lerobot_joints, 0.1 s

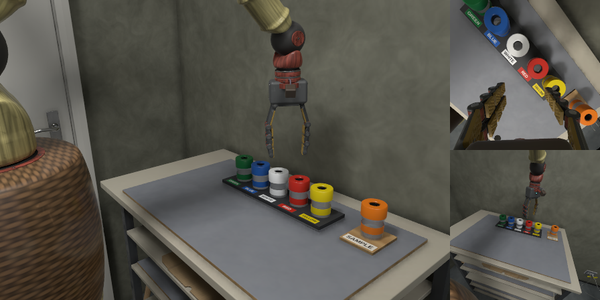R joints 11 33 28 76 0 42 -60, 684 -123 1055, 2 -1 -100, 76 -65 2, 73. Torso joints 412. Base. Camera -14 -751 1360, 58 75 -31, 78 -62 -3
{"j1.pos": 10.8, "j2.pos": 32.6, "j3.pos": 27.9, "j4.pos": 75.6, "j5.pos": 0.0, "j6.pos": 42.4, "j7.pos": -60.2, "grip.pos": 56, "t1.pos": 411.6, "forward.pos": 0.0, "left.pos": 0.0, "turn_left.pos": 0.0}

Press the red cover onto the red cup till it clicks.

{"j1.pos": 11.3, "j2.pos": 25.8, "j3.pos": 30.1, "j4.pos": 82.6, "j5.pos": 0.0, "j6.pos": 40.7, "j7.pos": -60.7, "grip.pos": 56, "t1.pos": 411.5, "forward.pos": 0.1, "left.pos": 0.1, "turn_left.pos": 0.0}
